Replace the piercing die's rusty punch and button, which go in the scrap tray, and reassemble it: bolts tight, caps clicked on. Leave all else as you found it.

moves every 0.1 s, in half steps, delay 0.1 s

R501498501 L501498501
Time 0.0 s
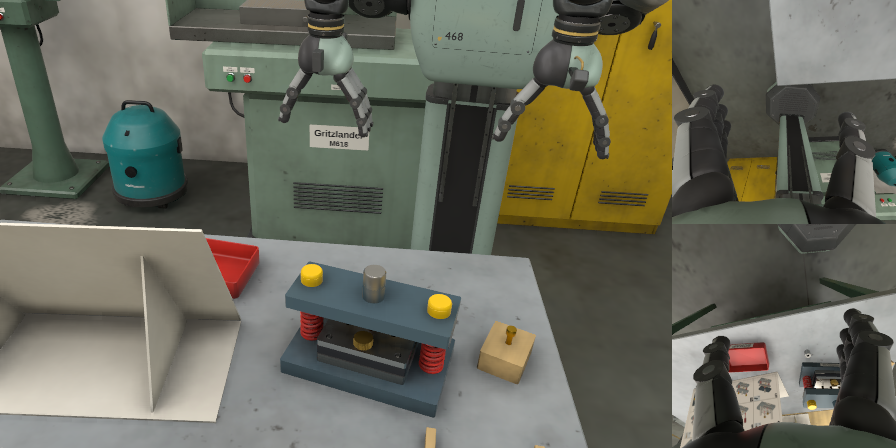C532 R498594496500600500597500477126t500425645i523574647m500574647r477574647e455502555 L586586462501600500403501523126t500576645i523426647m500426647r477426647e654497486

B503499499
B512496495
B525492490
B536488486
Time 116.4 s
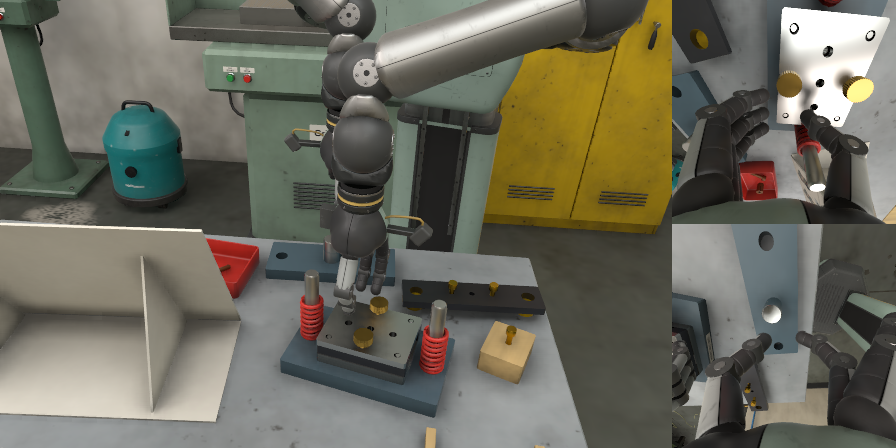C532 R507622465501600500506500600027t500476645i523602630m500522647r477601631e455503494 L509628416501600500465500406035t500528645i523475646m500475646r477475647e577529435

L582498460
L603500464i500508499
L588500480i500510499
L533500527i500503500m500508499
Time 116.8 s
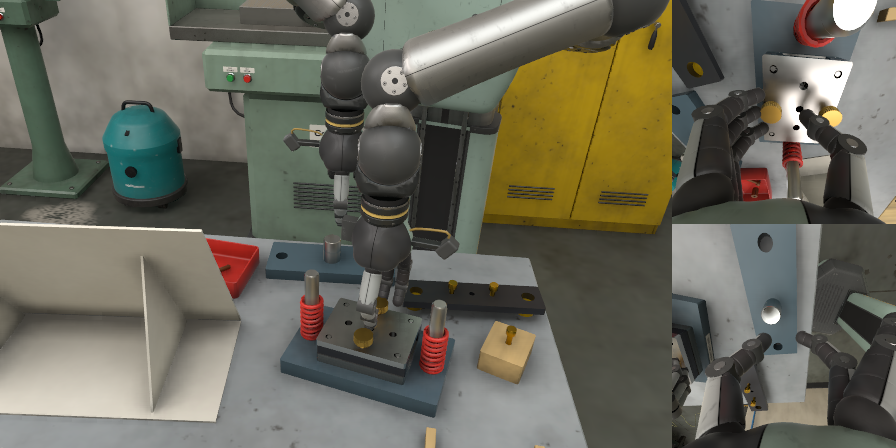C532 R507622465501600500506500600027t500476645i523602630m500522647r477601631e455503494 L523628410500600500465500406038t500527645i523473646m500471647r477469648e591527431

L474498568m500502500r500506499
L428498562i500499500
L408498527r500501500
L429500489
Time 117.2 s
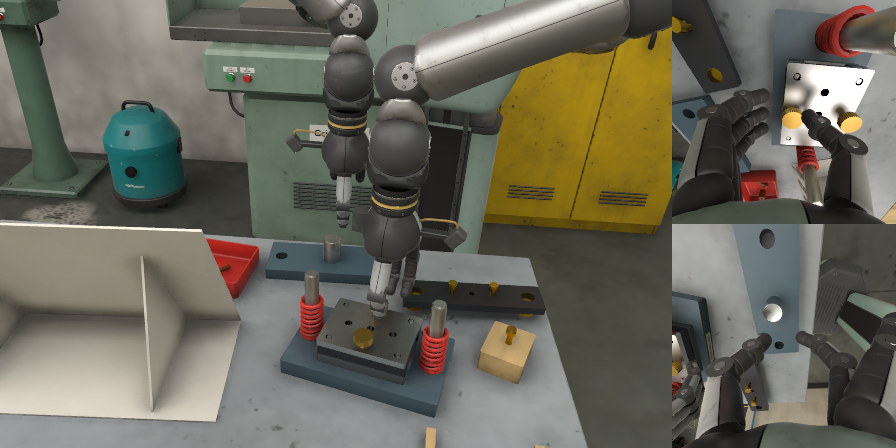C532 R508622465500600500506500600027t500476645i523602630m500522647r477601631e456503494 L516628418500600500465500406037t500529645i523475646m500475647r477475647e581528433

L474498460
L534498453e517498493
L582498460e564488480
L603500464i500508499e582486477
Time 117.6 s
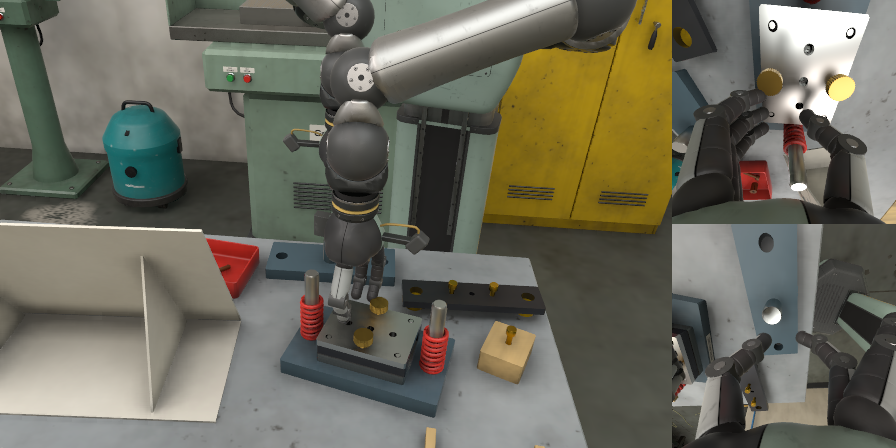C532 R507622465501600500506500600027t500476645i523602630m500522647r477601631e455503494 L514628412501600501465501406035t500527645i523465648m500475647r477475647e583528433

L588500480i500510499
L534500525i500503499m500508498
L474498568i500501500m500503499
L427498563i500499500m500501500
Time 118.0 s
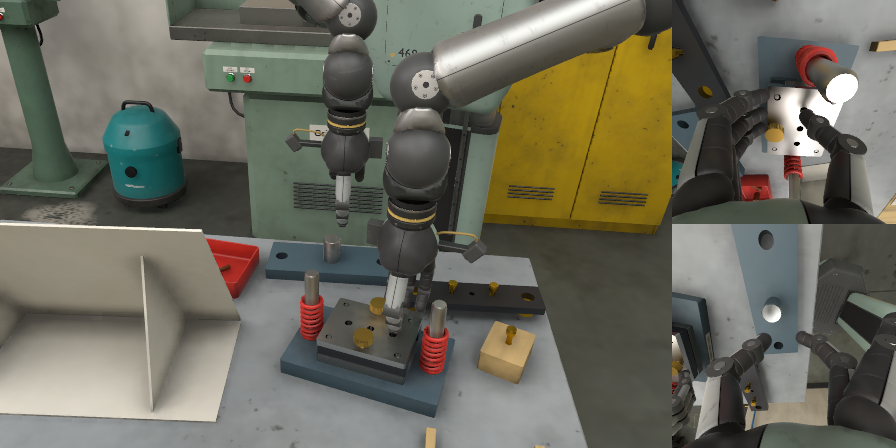C532 R508622465500600500506500600027t500476645i523602630m500522647r477601631e455503494 L525628413500600500466500406035t500527645i523476646m500475646r477474647e590526431

L409498526
L430500491
L474498460
L534498453
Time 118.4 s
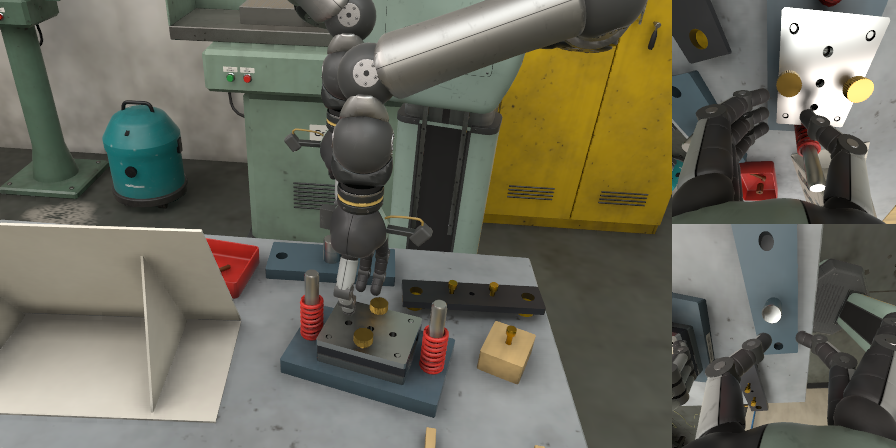C532 R507622465501600500506500600027t500476645i523602630m500522647r477601631e455503494 L509628416501600500465500406035t500528645i523475646m500475647r477475647e576529435

L582498460
L603500464i500508499
L588500480i500509499e567486485
L533500527i500503499m500508498
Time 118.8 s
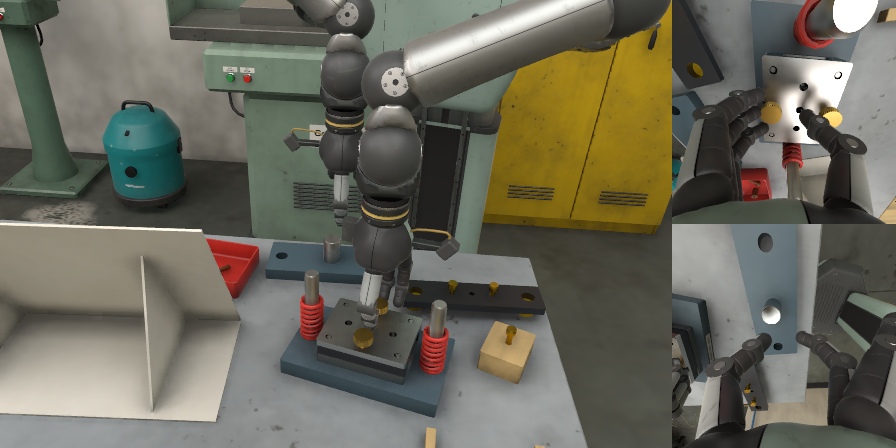C532 R507622465501600500506500600027t500476645i523602630m500522647r477601631e455503494 L523628410500600500465500406038t500527645i523473647m500471647r477469648e591527431

L474498568i500501500m500502499r500507498
L427498560i500499500r500502499
L411498524
L430498491
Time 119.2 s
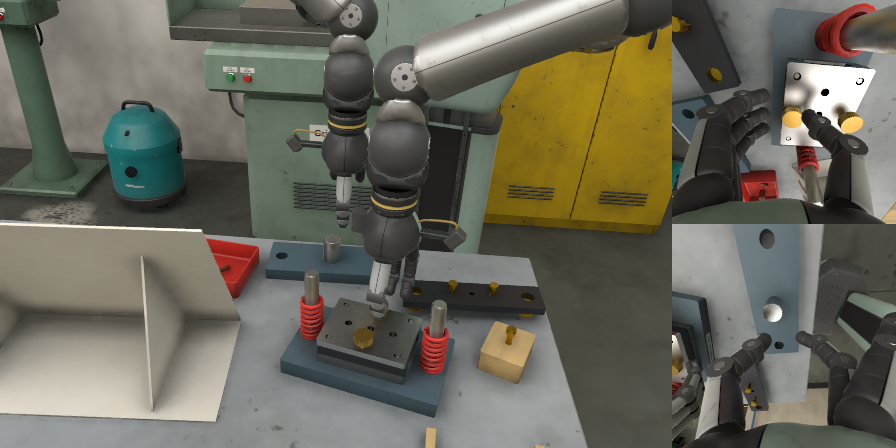C532 R508622465500600500506500600027t500476645i523602630m500522647r477601631e456503494 L516628418500600500465500406036t500529645i523475646m500475646r477475646e581528433

L474498460
L534498453
L582498460
L602500465i500508499e581486479
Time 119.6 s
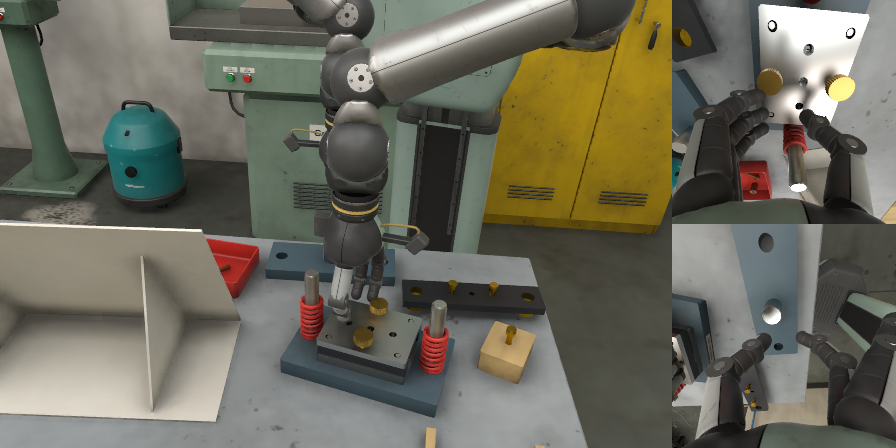C532 R507622465501600500506500600027t500476645i523602630m500522647r477601631e455503494 L514628412501600501466501406035t500527645i523465648m500475646r477475646e583528433

L588500480i500510498
L534500525i500503500m500508499r500502500
L475498566m500503500r500506499
L427498563m500501500r500502500
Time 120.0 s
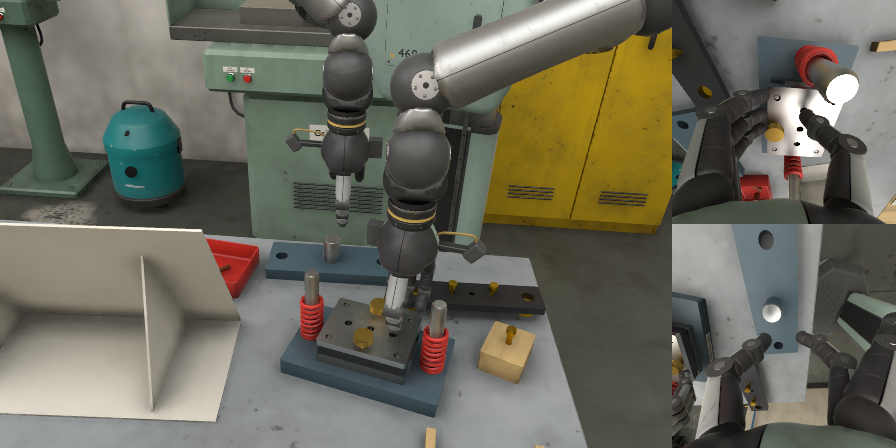C532 R508622465500600500506500600027t500476645i523602630m500522647r477601631e455503494 L525628413500600500466500406035t500527645i523475646m500475646r477473647e590526431

L409498526
L429498492
L474498460
L534500453
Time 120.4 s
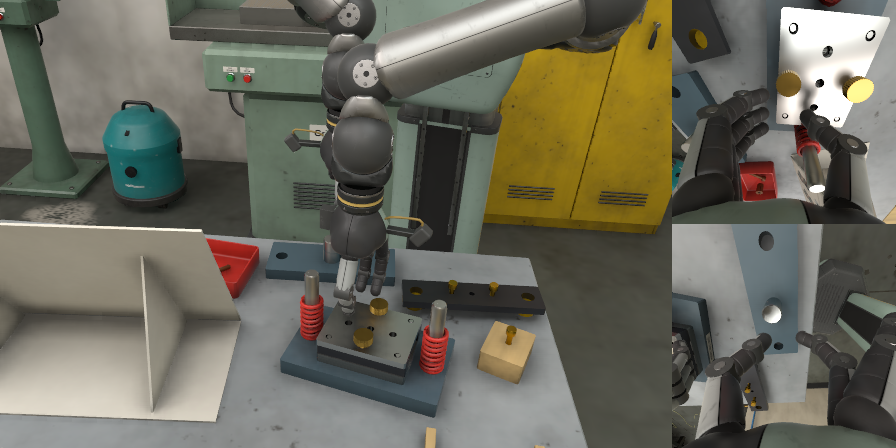C532 R507622465501600500506500600027t500476645i523602630m500522647r477601631e455503494 L509628416501600500465500406035t500528645i523475647m500475646r477475646e576529435

L582498460
L604500465e582486477
L587500479i500510498
L523500510i500503499m500508499
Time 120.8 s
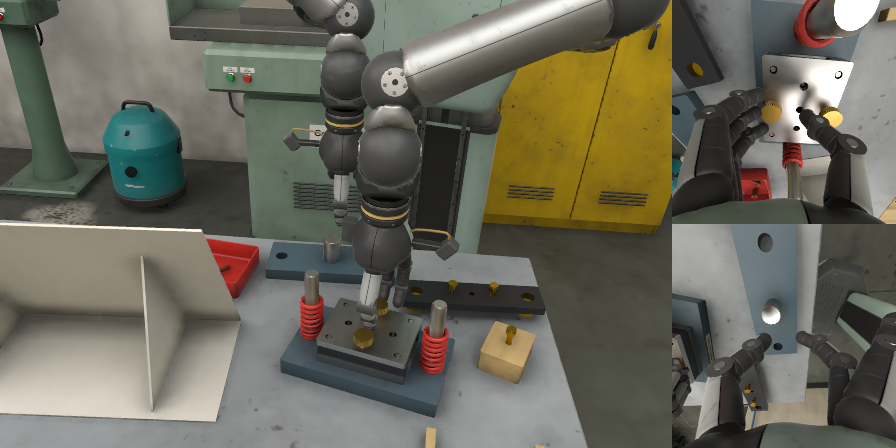C532 R507622465501600500506500600027t500476645i523602630m500522647r477601631e455503494 L523628410500600500465500406038t500527645i523473647m500471647r477469647e591527431

L464498537m500502500r500507499
L455498538i500499500
Lr500502499
Lr500499500
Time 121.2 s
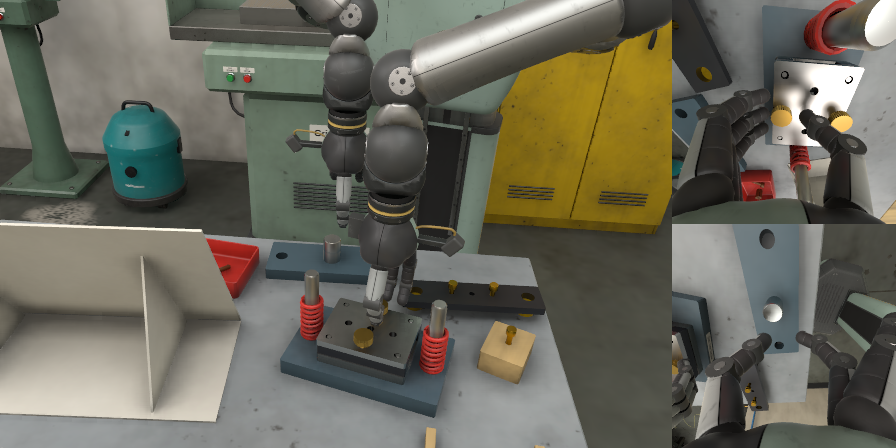C532 R507622465501600500506500600027t500476645i523602630m500522647r477601631e455503494 L519628414500600500465500406035t500527645i523475646m500475646r477475647e586527432

Lr500499500
hold
hold
L466498520
